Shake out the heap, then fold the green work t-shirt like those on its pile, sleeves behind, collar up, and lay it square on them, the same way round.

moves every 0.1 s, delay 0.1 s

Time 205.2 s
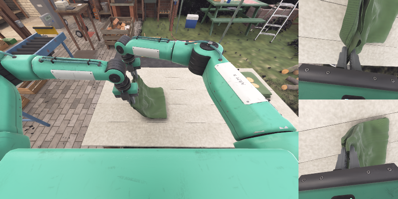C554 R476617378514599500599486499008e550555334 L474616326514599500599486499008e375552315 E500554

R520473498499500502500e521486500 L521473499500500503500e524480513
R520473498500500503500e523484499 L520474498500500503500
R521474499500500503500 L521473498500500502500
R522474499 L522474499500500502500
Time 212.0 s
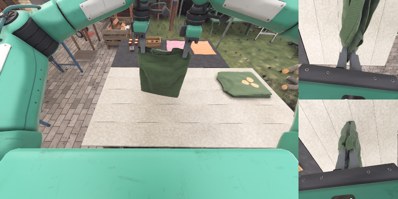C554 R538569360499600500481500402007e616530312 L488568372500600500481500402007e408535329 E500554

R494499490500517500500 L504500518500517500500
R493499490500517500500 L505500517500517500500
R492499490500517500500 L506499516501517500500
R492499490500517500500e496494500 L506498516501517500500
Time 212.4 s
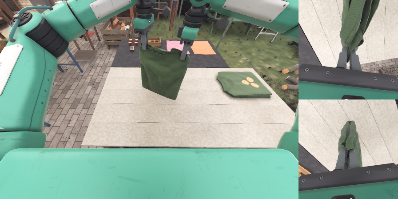C554 R536569356500600500456500410007e616528311 L491569380500600500456500410007e415536331 E500554

R491498491500516500500 L507499515500517500500e519499502
R490498492500516500500 L508499515500517500500
R489499493500517500500 L509499514501517500500
R489499493500517500500 L510500513501517499500
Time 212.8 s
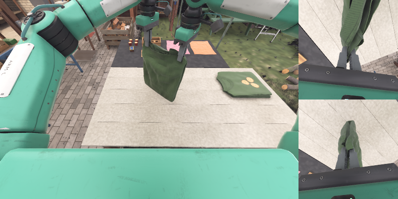C554 R532569353500600500435500424007e614525311 L494568388500600500435500424007e423536332 E500554

R488499493500517500500 L510499513500517499500
R487499494501517501500 L510499513500517500500
R486499496501517501500 L511499512501517500500
R486499496500516500500 L512499510501516500500
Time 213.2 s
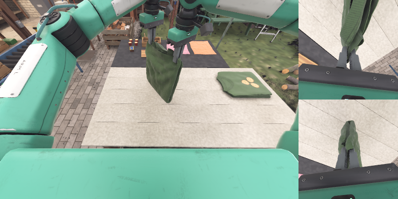C554 R527569351499600501417500444007e611524312 L499569395500600500417500444007e432536332 E500554

R487499497500515500500e488493504 L511499508500515500500
R489498498500513500500 L509499507500513500500
R491498497500510500500 L506499504501510500500
R494499497500507500500 L504499502501507500500
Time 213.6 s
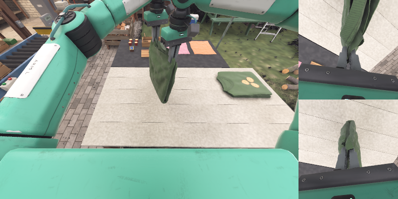C554 R522569350500600501407500462007e607520314 L504568399500600500407500462007e443536332 E500554

R496499498
R498499499 L500499499500501500500
hold
hold
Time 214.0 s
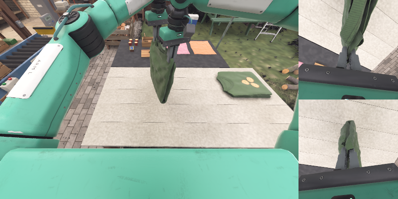C554 R521569350500600501406500467007e606520314 L505568400500600500406500466007e445536332 E500554

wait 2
L498499498
hold
L498499498
hold
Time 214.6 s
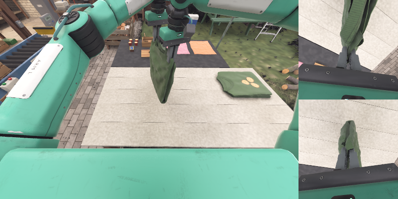C554 R521569350500600501406500466007e606520314 L505568400500600500406500466007e445536332 E500554

hold
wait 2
B501498500
B502494498
B504488496
